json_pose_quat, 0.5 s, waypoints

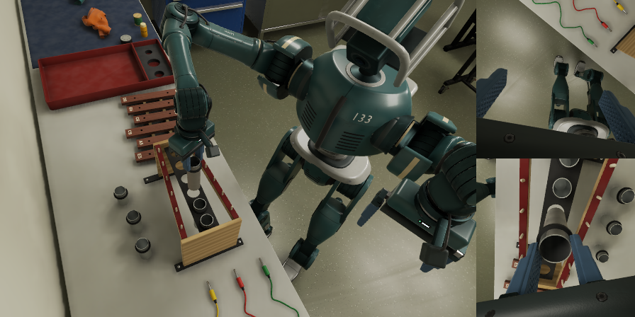R 427 -215 331, -1 0 -100, 100 1 -1, 35. L 401 249 523, 0 0 -100, 0 -100 0, 110. Base. Camera 776 146 1029, -50 -32 -80, -65 76 10
{"right": {"position": [0.427, -0.215, 0.331], "rotation": [0.003, -0.702, -0.712, 0.002], "gripper": 0.035}, "left": {"position": [0.401, 0.249, 0.523], "rotation": [0.000, 1.000, 0.000, 0.000], "gripper": 0.110}, "base": [0.000, 0.000, 0.000]}

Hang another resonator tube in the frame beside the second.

{"right": {"position": [0.427, -0.218, 0.250], "rotation": [0.001, -0.702, -0.712, 0.005], "gripper": 0.026}}
